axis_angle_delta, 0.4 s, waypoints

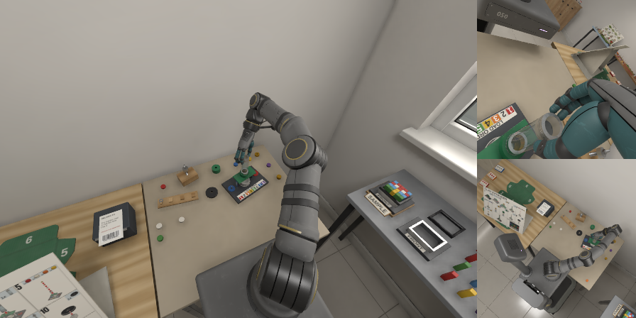R 485 -111 174, -4 2 -100, -50 87 4, 39, tips 12 13 104, 18 65 106, 3 65 105. Base. Camera 12 126 749, 62 -27 -74, -40 -92 0

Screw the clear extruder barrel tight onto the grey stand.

position: 0.0 -0.1 0.0; rotation: 0.07 -0.41 0.91 0.5; gripper: 3.5; thumb: 0.0 0.3 0.0; index: 0.0 -0.3 0.0; middle: 0.1 -0.3 0.0
base: 0.0 0.0 0.0
